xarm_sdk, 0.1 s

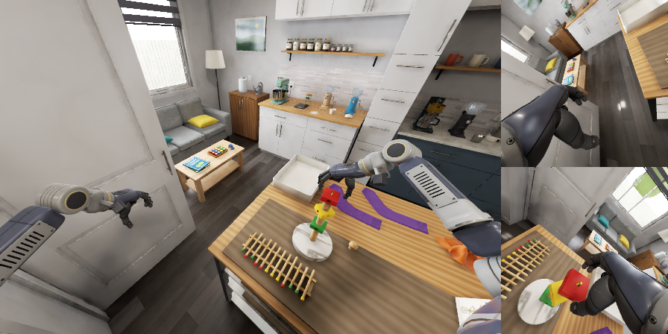R 569 -313 1256, 3 1 -100, 57 82 3, 73, tips 15 3 124, 24 91 125, 7 91 125, -10 41 66, -22 39 59. L 496 400 1212, 2 3 -100, -98 20 -1, 74, tips 15 -2 124, 24 -91 125, 7 -91 126, -10 -40 66, -21 -39 60. Base. Head 0 37. Camera 121 0 1711, 79 0 -61, 0 -100 0
right.set_servo_cartesian([569.2, -312.6, 1256.2, 178.4, 1.0, 144.9])
right.set_gripper_position(644)
right.move_thumb(14.9, 2.9, 124.3)
right.move_index(24.0, 90.7, 125.4)
right.move_middle(6.6, 90.7, 125.4)
right.move_ring(-10.2, 40.5, 65.8)
right.move_little(-21.6, 39.1, 58.6)
left.set_servo_cartesian([496.4, 400.4, 1212.1, -179.3, 1.8, -101.6])
left.set_gripper_position(659)
left.move_thumb(15.1, -1.9, 124.2)
left.move_index(24.3, -91.4, 125.3)
left.move_middle(6.7, -91.1, 125.5)
left.move_ring(-9.5, -39.9, 65.8)
left.move_little(-21.4, -38.9, 59.7)
base.move(0.0, 0.0, 0.0)
head.move(0.0, 37.2)

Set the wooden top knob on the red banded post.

right.set_servo_cartesian([565.7, -332.5, 1280.6, 178.6, 1.0, 135.3])
right.set_gripper_position(625)
right.move_thumb(14.7, 5.7, 124.3)
right.move_index(24.0, 88.7, 125.4)
right.move_middle(6.6, 88.8, 125.4)
right.move_ring(-10.2, 40.6, 65.9)
right.move_little(-21.3, 39.3, 58.6)
left.set_servo_cartesian([496.2, 400.5, 1212.1, -179.2, 1.8, -101.6])
left.set_gripper_position(655)
left.move_thumb(15.2, -1.5, 124.2)
left.move_index(24.2, -91.6, 125.3)
left.move_middle(6.6, -91.3, 125.5)
left.move_ring(-9.6, -39.8, 65.8)
left.move_little(-21.6, -38.9, 59.3)
head.move(0.1, 37.3)
